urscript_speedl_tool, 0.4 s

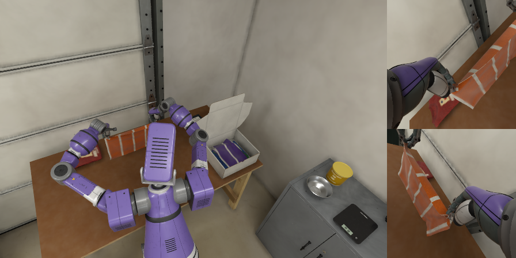R -185 1097 1161, 0 100 0, -89 0 47, 0, tips 15 48 121, 23 54 124, 4 56 124, -12 52 122. L -458 1098 1000, 0 100 0, 23 0 -97, 0, tips 15 -44 122, 20 -57 125, 5 -54 124, -13 -51 122. Base. Camera 1390, 5 70 71, 100 -8 0

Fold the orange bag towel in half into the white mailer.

speedl(in_tool([-0.013, 0.026, 0.084, 0.00, 0.01, -0.01]), a=5) # right
rq_move(255) # right
set_thumb([0.000, 0.000, 0.000]) # right
set_index([0.000, 0.000, 0.000]) # right
set_middle([0.000, 0.000, 0.000]) # right
set_ring([0.000, 0.000, 0.000]) # right
speedl(in_tool([-0.002, -0.030, 0.086, 0.00, 0.00, 0.00]), a=5) # left
rq_move(255) # left
set_thumb([0.000, 0.000, 0.000]) # left
set_index([0.000, 0.000, 0.000]) # left
set_middle([0.000, 0.000, 0.000]) # left
set_ring([0.000, 0.000, 0.000]) # left
set_base([0.000, 0.000, 0.000])
